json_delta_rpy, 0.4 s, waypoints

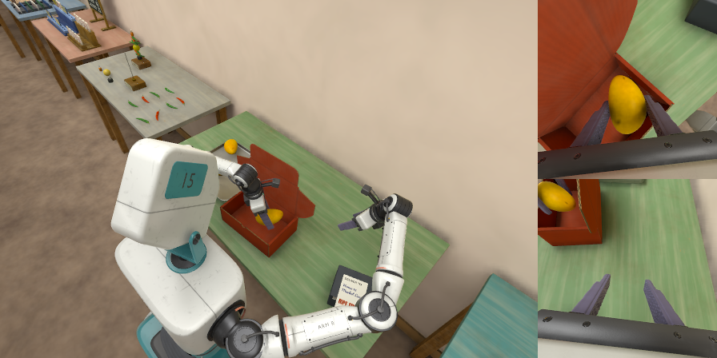R 604 -190 162, 10 49 -86, 98 -19 1, 68. L 429 53 126, 23 -17 -96, -61 -79 -1, 67. Base. Camera -59 -411 1046, 50 48 -72, 69 -72 0

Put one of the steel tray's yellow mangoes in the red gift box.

{"right": {"position": {"x": -0.3, "y": 0.2, "z": -0.2}}, "left": {"position": {"x": -8.2, "y": -7.0, "z": -54.8}, "grip": 0.49}}
